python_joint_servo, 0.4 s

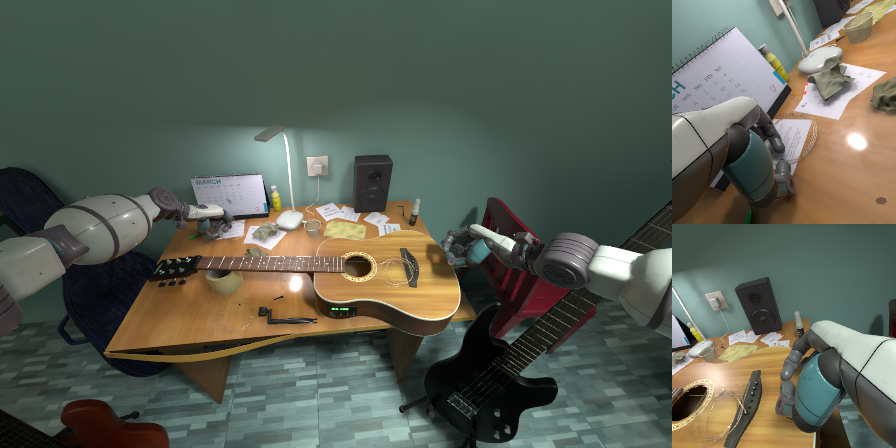R joints 47 84 -41 118 60 -18 75, 654 -350 135, 19 68 -71, 96 -27 1, 0, tips 23 46 131, 29 68 135, 9 56 77. L joints 99 40 -88 48 119 -40 -51, 958 358 1, 7 -6 -100, -77 64 -9, 4, tips 25 -41 134, 27 -76 135, 9 -54 92. Torso joints 423. Base. Head -6 40. Camera 225 -9 635, 76 -8 -64, -10 -99 0
right.servo_j([0.829, 1.464, -0.721, 2.051, 1.043, -0.318, 1.315])
right.gripper.move(0.000)
right.move_thumb(0.023, 0.046, 0.131)
right.move_index(0.029, 0.068, 0.135)
right.move_middle(0.009, 0.056, 0.077)
left.servo_j([1.729, 0.690, -1.529, 0.833, 2.073, -0.690, -0.889])
left.gripper.move(0.004)
left.move_thumb(0.025, -0.041, 0.134)
left.move_index(0.027, -0.076, 0.135)
left.move_middle(0.009, -0.054, 0.092)
torso.move(0.423)
base.move(0.000, 0.000, 0.000)
head.move(-0.100, 0.700)

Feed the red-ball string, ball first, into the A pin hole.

right.servo_j([0.829, 1.463, -0.721, 2.051, 1.044, -0.319, 1.314])
right.move_thumb(0.027, 0.065, 0.122)
right.move_index(0.032, 0.051, 0.125)
right.move_middle(0.009, 0.055, 0.080)
left.servo_j([1.727, 0.684, -1.519, 0.820, 2.073, -0.696, -0.896])
left.move_index(0.027, -0.075, 0.135)
left.move_middle(0.009, -0.054, 0.093)
base.move(0.000, 0.000, 0.001)
head.move(-0.101, 0.700)
